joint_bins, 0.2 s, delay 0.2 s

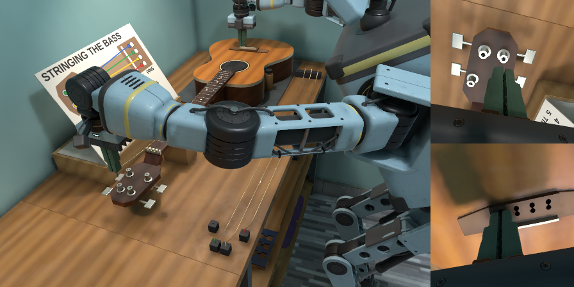R joints 132 40 -106 45 -78 92 94, 646 -453 125, -1 0 -100, -100 0 1, 3. L joints 131 44 -92 50 -88 99 95, 630 465 162, 1 0 -100, 100 0 1, 2. Torso joints 365. Base. Camera 114 939 676, 37 -72 -59, -91 -40 -8

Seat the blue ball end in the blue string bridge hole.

128 130 128 132 128 127 130 41 128 128 128 128 128 128 128 0 128 128 128 128
